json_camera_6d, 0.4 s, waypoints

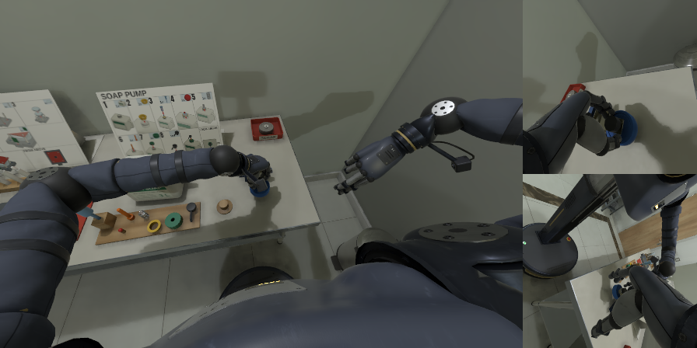R 256 12 492, -22 32 92, -77 53 -36, 96, tips 15 -8 124, 24 102 125, 6 102 126, -10 40 66, -22 39 60. L -8 25 610, 0 58 82, -66 61 -44, 38, tips 15 -20 124, 24 -73 125, 6 -73 125, -10 -40 66, -21 -39 60. Base. Head -16 55. Camera 1415, 0 -57 -82
{"right": {"position": [0.256, 0.012, 0.492], "rotation": [0.603, 0.787, -0.129, -0.767, 0.528, -0.363], "gripper": 0.096, "thumb": [0.015, -0.008, 0.124], "index": [0.024, 0.102, 0.125], "middle": [0.006, 0.102, 0.126], "ring": [-0.010, 0.040, 0.066], "little": [-0.022, 0.039, 0.060]}, "left": {"position": [-0.008, 0.025, 0.610], "rotation": [0.750, 0.541, -0.381, -0.661, 0.610, -0.436], "gripper": 0.038, "thumb": [0.015, -0.020, 0.124], "index": [0.024, -0.073, 0.125], "middle": [0.006, -0.073, 0.125], "ring": [-0.010, -0.040, 0.066], "little": [-0.021, -0.039, 0.060]}, "base": [0.000, 0.000, 0.000], "head": [-0.276, 0.961]}

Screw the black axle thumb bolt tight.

{"right": {"position": [0.256, 0.012, 0.492], "rotation": [0.603, 0.787, -0.129, -0.768, 0.528, -0.363], "gripper": 0.095, "thumb": [0.015, -0.009, 0.124], "index": [0.024, 0.101, 0.125], "middle": [0.006, 0.102, 0.126], "ring": [-0.010, 0.040, 0.066], "little": [-0.021, 0.039, 0.060]}, "left": {"position": [-0.008, 0.024, 0.611], "rotation": [0.991, -0.106, 0.079, 0.132, 0.810, -0.571], "gripper": 0.039, "thumb": [0.015, -0.020, 0.124], "index": [0.024, -0.073, 0.125], "middle": [0.006, -0.073, 0.125], "ring": [-0.010, -0.040, 0.065], "little": [-0.021, -0.039, 0.059]}, "base": [0.000, 0.000, 0.000], "head": [-0.276, 0.960]}
